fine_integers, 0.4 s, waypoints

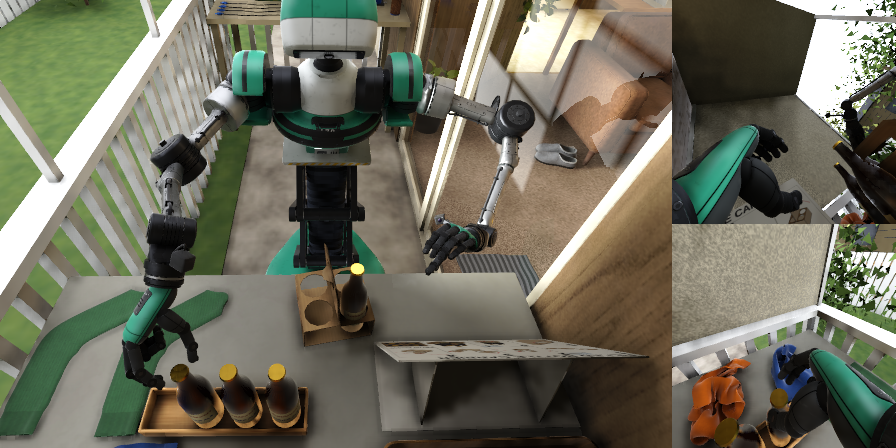R 779 -260 247, 44 38 -82, 64 -77 -1, 43, tips 15 18 124, 23 76 125, 6 76 125, -10 41 66, -22 39 60. L 548 212 219, 69 -70 -16, -2 20 -98, 57, tips 15 -10 124, 21 -83 126, 4 -83 125, -13 -83 122, -28 -85 109. Base. Camera 1022 -22 865, -67 4 -74, 3 100 3
77856,-26034,24705,-26383,-9533,-8356,4304,1513,1765,12415,2350,7565,12532,574,7571,12471,-977,4072,6626,-2164,3900,5972,54778,21195,21870,-6551,19330,-15579,5734,1473,-1050,12414,2145,-8285,12554,392,-8282,12521,-1253,-8346,12163,-2767,-8519,10938,0,0,0

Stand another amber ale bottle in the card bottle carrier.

77825,-26008,21812,-26376,-9538,-8358,2151,1519,3082,12417,2349,6304,12533,651,6287,12471,-979,4070,6581,-2137,3909,5943,54786,21178,21806,-6553,19239,-15669,5755,1477,-1027,12413,2142,-8304,12555,396,-8288,12516,-1250,-8365,12165,-2762,-8477,10936,20,0,0
